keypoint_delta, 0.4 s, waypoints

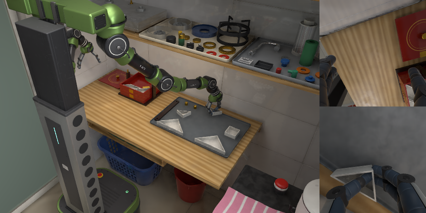R 334 1155 1522, -10 99 -3, -97 -11 -24, 0, tips 0 -7 144, 12 6 146, -12 6 146. L -495 946 1806, 0 100 0, 86 0 52, 126, tips 0 75 145, 12 -74 147, -12 -74 147. Base. Camera 1183, 0 59 81, 100 1 0

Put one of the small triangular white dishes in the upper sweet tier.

R501458500t500523487i500480489m500482491 L500500500500500500500500500 B500500500
